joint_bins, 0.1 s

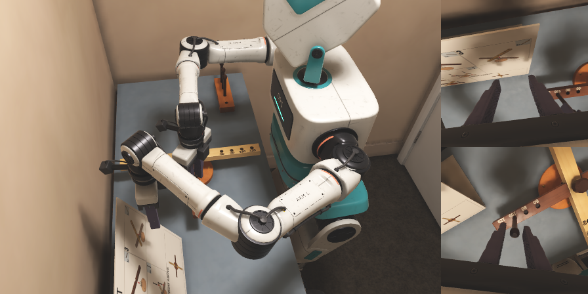R joints 96 1 -85 86 -84 95 124, 402 69 194, 0 0 -100, -62 -79 0, 34. L joints 101 35 -86 82 -83 101 -133, 521 200 240, 0 0 -100, -2 -100 0, 56. Torso joints 325. Base. Camera 439 789 1143, -10 -66 -75, -99 16 0

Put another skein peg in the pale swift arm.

128 128 128 128 128 128 128 67 128 128 128 128 128 128 128 112 128 128 128 128
